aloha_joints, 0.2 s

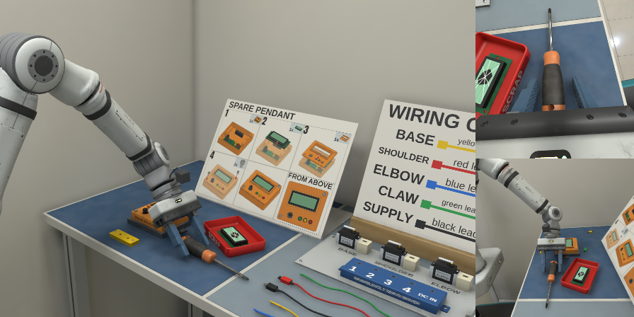R joints 3 23 115 -50 57 -53, 511 -169 21, -8 -64 -77, -99 12 0, 54. Torso joints 370. Camera -247 -787 566, 79 52 -32, 56 -83 2
[0.058, 0.410, 1.999, -0.865, 0.999, -0.921, 0.49, 0.370]

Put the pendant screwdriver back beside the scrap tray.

[0.058, 0.365, 1.977, -0.834, 1.044, -0.980, 0.85, 0.370]
